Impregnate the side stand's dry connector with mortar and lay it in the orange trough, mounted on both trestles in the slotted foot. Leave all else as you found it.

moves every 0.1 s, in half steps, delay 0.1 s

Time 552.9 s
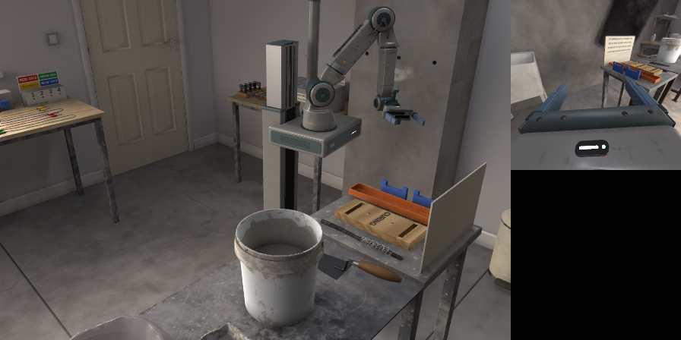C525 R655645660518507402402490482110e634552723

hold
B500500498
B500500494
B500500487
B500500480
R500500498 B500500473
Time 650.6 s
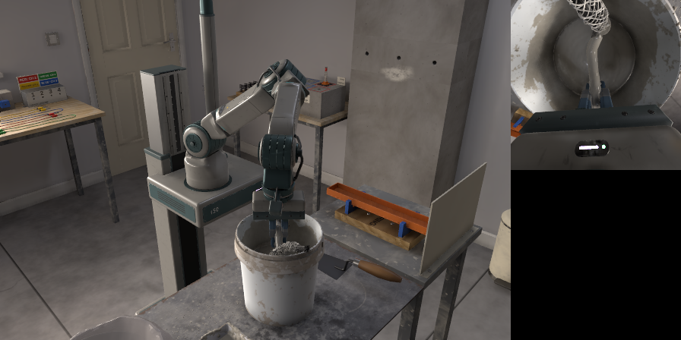C525 R515645458500600505400500503011e523571541

hold
R501518504502500500500
R501538508504500499500
R502560514506500499500
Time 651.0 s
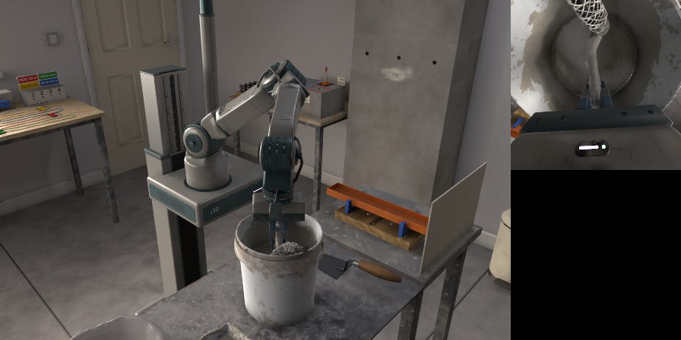C525 R515649458500600507400500503011e524573540

R500570518508500499500
R500564516508500499500
R502548512
R501526508502500500500
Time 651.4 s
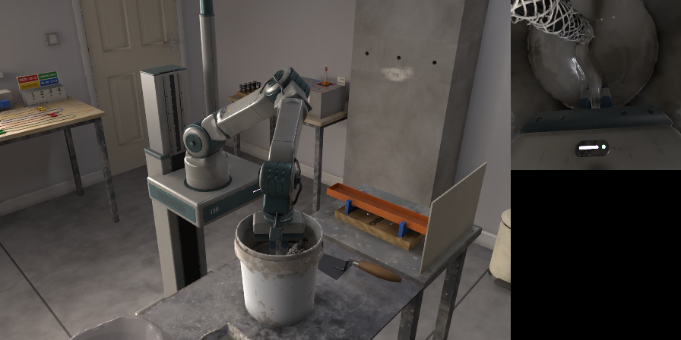C525 R515662462501599512400500503011e526577538

R501508504
hold
hold
R500500488494500501521
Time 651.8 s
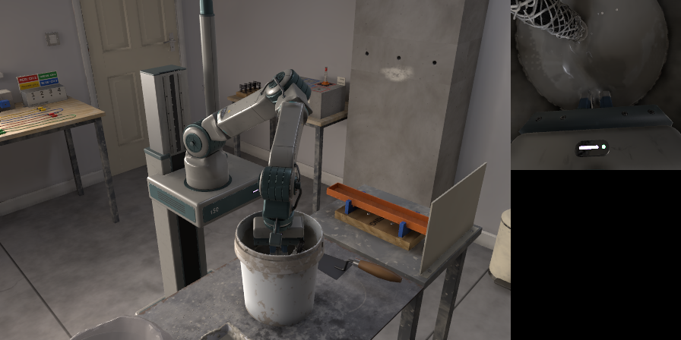C525 R515663462501599512400500503011e526577538

R501500474486500500500
R498502458476500501500e511506509
R499502448468500500500e516508512
R498502442466500501500e512506511
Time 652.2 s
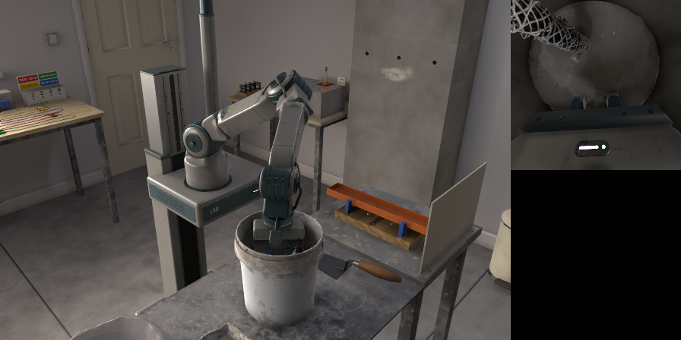C525 R515663454500600496400500503032e528578540

R498502442466502501500
R498502452472500502500
R500500468480500501500
R500500484
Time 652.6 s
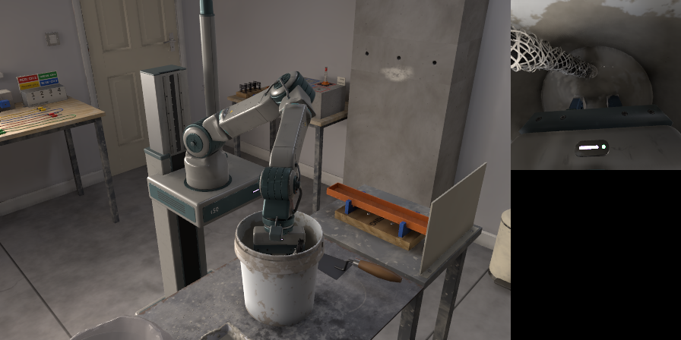C525 R515663444499597476400500503032e529579541

R499500494496500501500
R500500498498500500500
hold
hold
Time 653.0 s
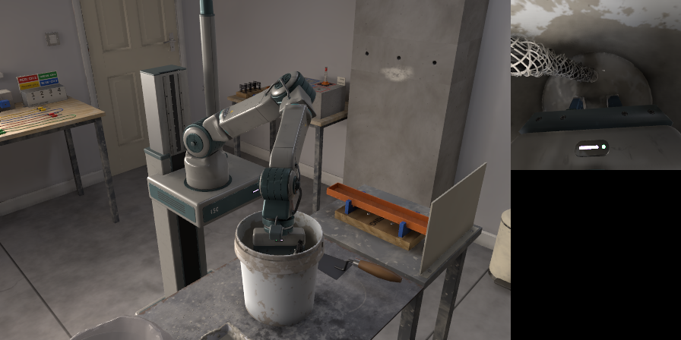C525 R515663443499597474400500503032e529579541

R500500500500500500468
hold
hold
hold
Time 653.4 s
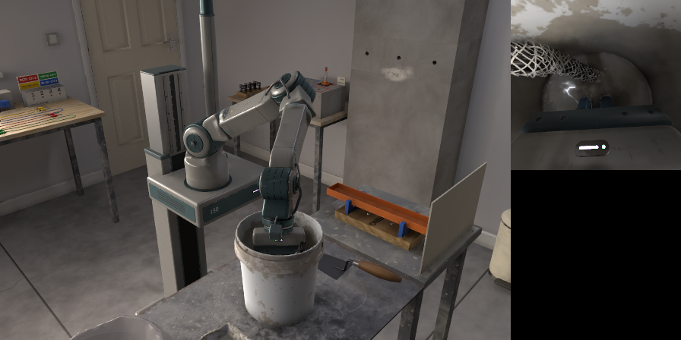C525 R515663443499597474400500504011e529579541

hold
hold
hold
hold
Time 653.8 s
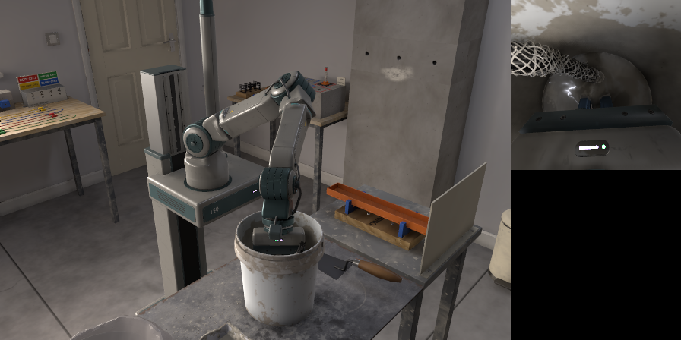C525 R515663443499597474400500504011e529579541

R500502512508500501521
R501502526516500500500
R501502540524500499500
R501502552532500500500
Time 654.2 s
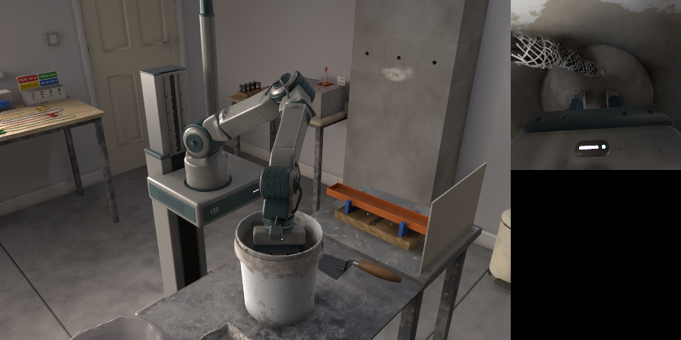C525 R515663448500599484400500503032e529579541

R500504559534500499500
R500504559534500499500
R500500548528500500500
R500500532520500499500
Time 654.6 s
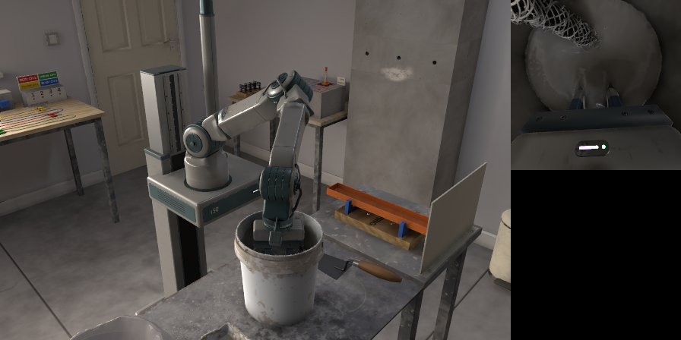C525 R515664460500600507400500504032e527578539

R500500516510500499500
R501500506504500499500
hold
R500502500
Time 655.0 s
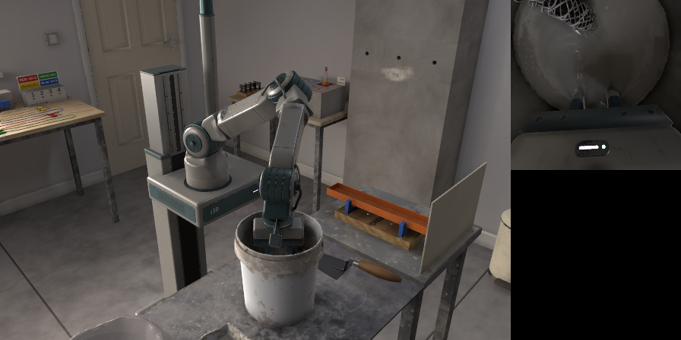C525 R515664462501599512400500504032e527578538

hold
hold
R500502500
hold
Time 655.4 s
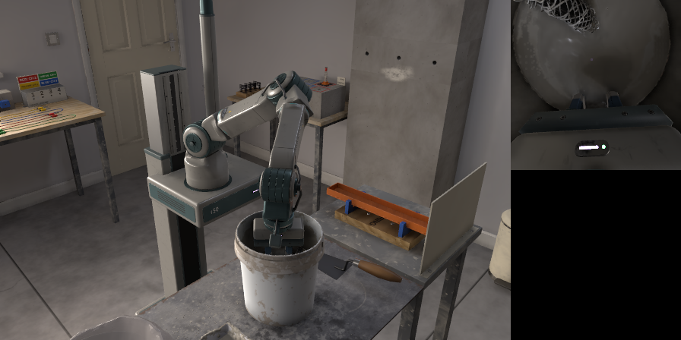C525 R515664462500599512400500504032e527578538

R500502500
hold
hold
hold
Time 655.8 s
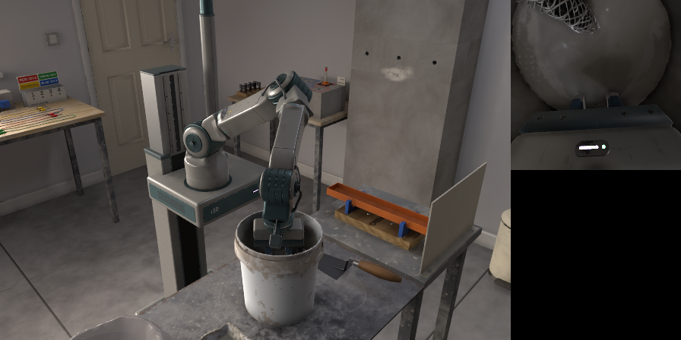C525 R515664462501599512400500504032e527579538

R500500500500500500468
hold
hold
hold
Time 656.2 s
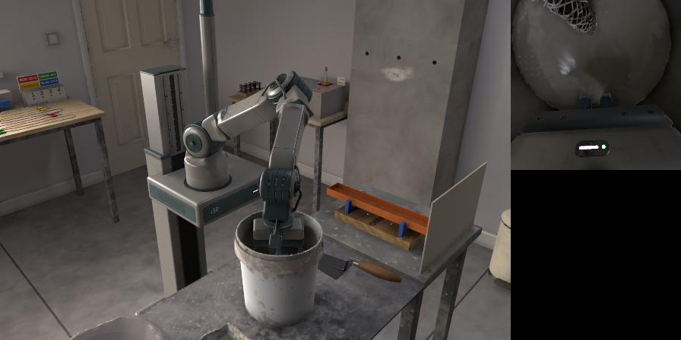C525 R515664462500599512400500504011e527578538

hold
hold
R500496498
R499486496498500500500
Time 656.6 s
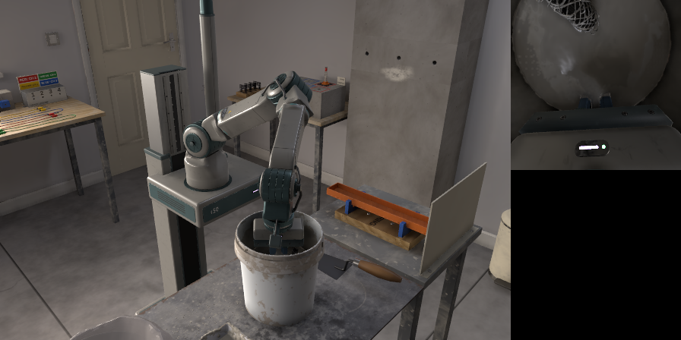C525 R515664462500599512400500504011e527578538

R499470492496500501500
R499452490494500501500
R498440486494500499500
R498438484494500499500
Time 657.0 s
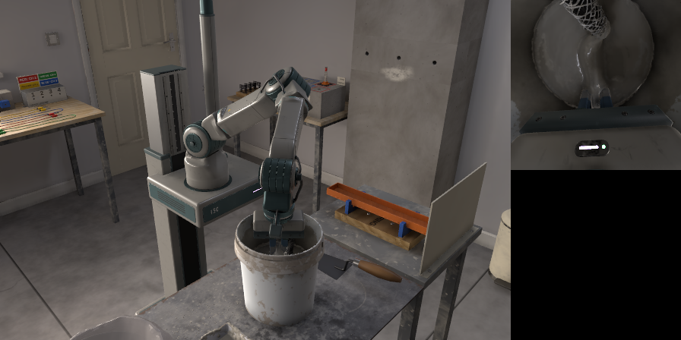C525 R515655460500600509400500504011e525575540

R498446486494500501500
R501458490
R501474494498500500500
hold
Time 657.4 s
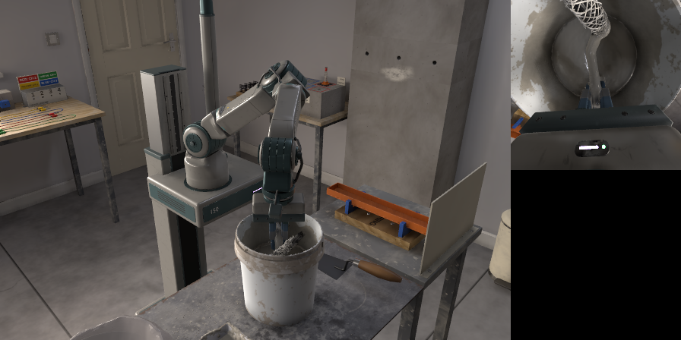C525 R515645457500600506400500504011e523572541

hold
hold
hold
hold
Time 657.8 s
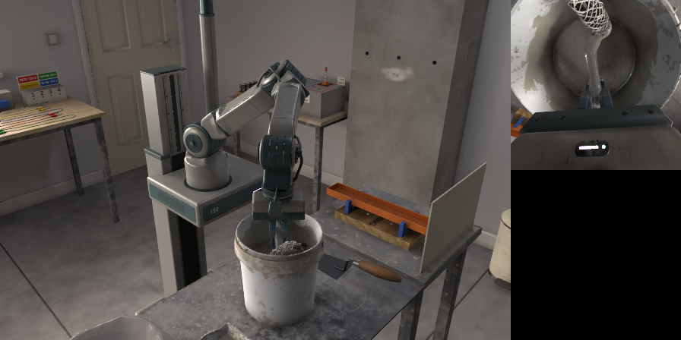C525 R515645457500600506400500504011e523572541

R501512504
R501526508502500500500
R502542512506500499500
R500552514506500499500
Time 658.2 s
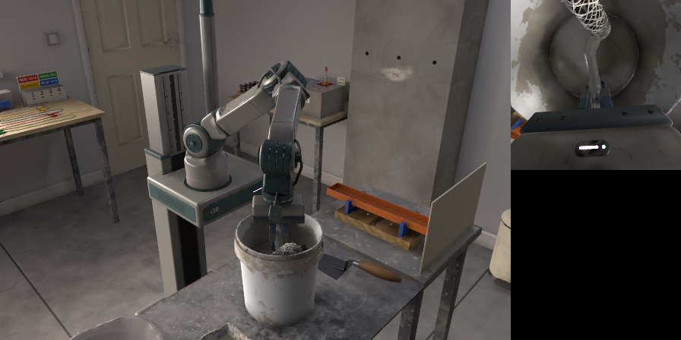C525 R515650459500600507400500504011e524573540

R500548512506500499500
R501534510
R501518504
hold
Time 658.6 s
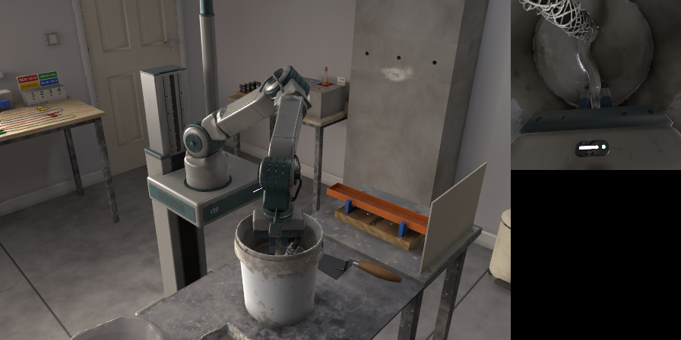C525 R515658461501599510400500504011e525575539

hold
hold
hold
hold
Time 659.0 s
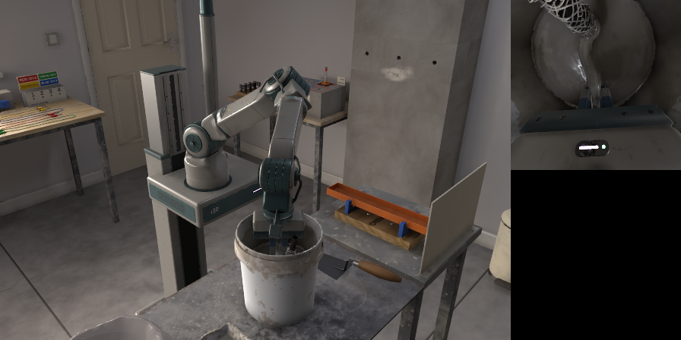C525 R515658461501599510400500504011e525576539

R500498500
hold
R500498500
hold
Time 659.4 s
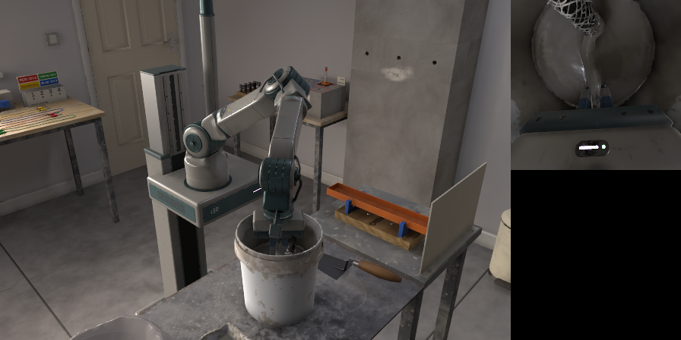C525 R515658461501599510400500504011e525575539

hold
R498498500500500500521
hold
hold
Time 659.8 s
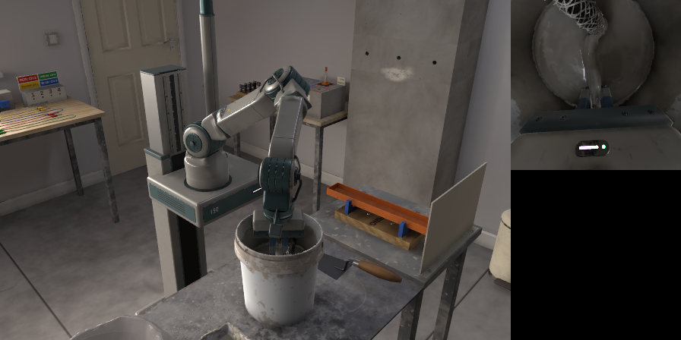C525 R515658461501599510400500504032e525575539

hold
hold
R500488500
R500474498
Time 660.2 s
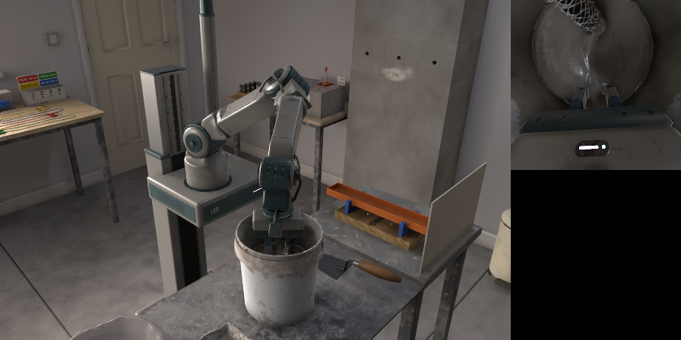C525 R515657461501599510400500504032e525575539

R499454496496498501500
R499438492494498501500
R500426488490496499500
R499422480486492500500e490474519
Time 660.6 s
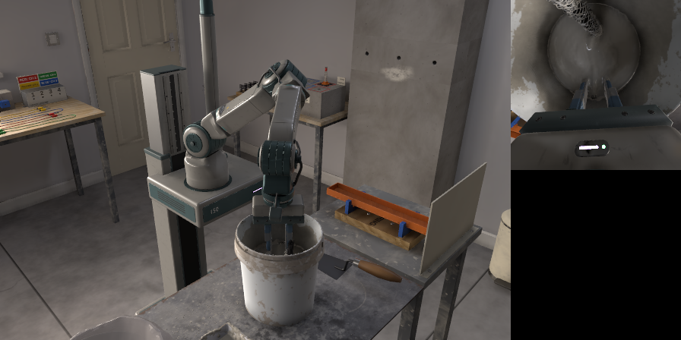C525 R515644459500600505400500502032e523570542

R499422474480488499500
R500422468476486499500
R499428464473484498500
R505438461473482498500
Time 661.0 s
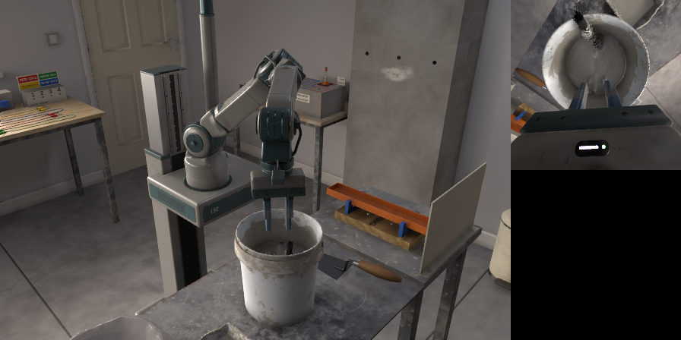C525 R515628452502599489400501491032e520564547

R510448456473480496500
R512456454473480496500
R512464454475480493500
R513468458475482493500
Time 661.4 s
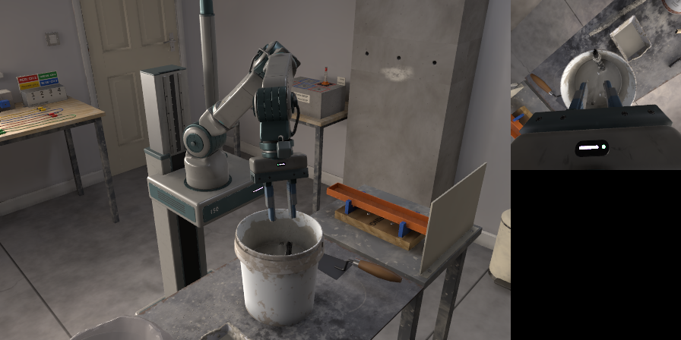C525 R517618443508595471403501476032e516560548

R510474468481486496500
R508482481488492498500
R505492489494496499500
R501498496
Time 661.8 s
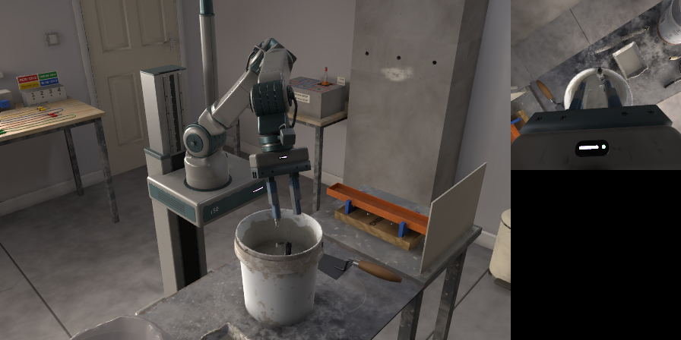C525 R519614438512592462405500469032e515558548

hold
hold
hold
hold
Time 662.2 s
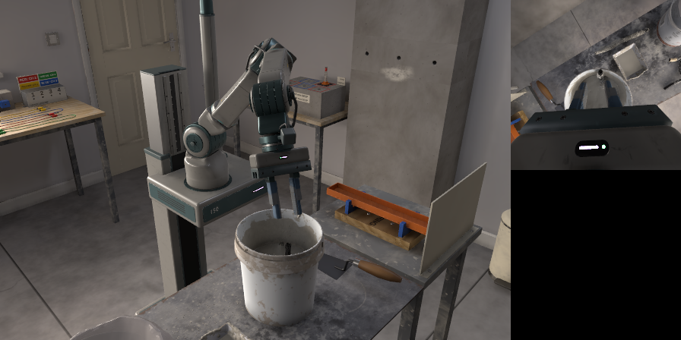C525 R519614438512592462405500469032e515558548

hold
hold
hold
hold
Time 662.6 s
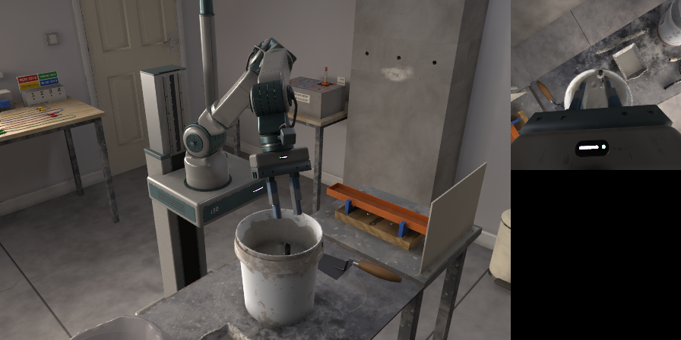C525 R519614438512592462405500469032e515558548

hold
hold
hold
hold
